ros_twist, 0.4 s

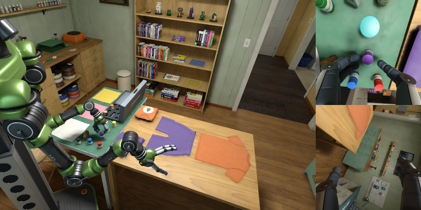R 624 -416 1120, 91 -27 -31, 38 25 89, 126, tips 0 -75 146, 12 74 147, -12 74 147. L 384 190 867, 0 0 -100, 71 -70 0, 41, tips 0 30 145, 12 -29 147, -12 -29 147. Base. Camera 274 -916 1895, 38 72 -58, 90 -43 6

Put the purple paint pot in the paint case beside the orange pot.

right_twist: {linear: {x: 0.000, y: 0.000, z: 0.000}, angular: {x: 0.00, y: 0.00, z: 0.00}}
right_gripper: {position: 0.126}
right_thumb: {thumb_x: 0.000, thumb_y: 0.000, thumb_z: 0.000}
right_index: {index_x: 0.000, index_y: 0.000, index_z: 0.000}
right_middle: {middle_x: 0.000, middle_y: 0.000, middle_z: 0.000}
left_twist: {linear: {x: 0.000, y: 0.000, z: -0.028}, angular: {x: 0.00, y: 0.00, z: 0.00}}
left_gripper: {position: 0.042}
left_thumb: {thumb_x: 0.000, thumb_y: 0.000, thumb_z: 0.000}
left_index: {index_x: 0.000, index_y: 0.000, index_z: 0.000}
left_middle: {middle_x: 0.000, middle_y: 0.000, middle_z: 0.000}
cmd_vel: {linear: {x: 0.000, y: 0.000}, angular: {z: 0.000}}
